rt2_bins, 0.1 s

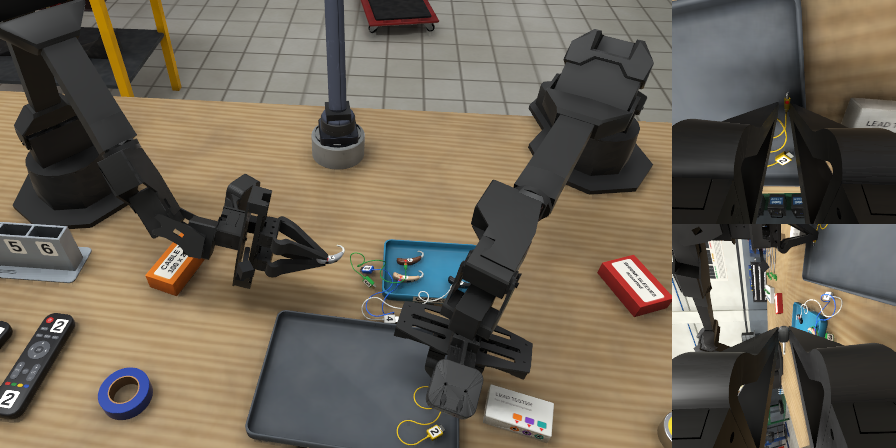R 354 -58 105, 18 95 -24, 6 -26 -96, 8. L 501 89 18, 4 -10 -99, 43 90 -7, 10. Camera 826 -71 633, -71 6 -71, 9 100 -1

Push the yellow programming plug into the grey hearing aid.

0 128 128 128 128 128 128 255 128 128 128 128 128 128 255
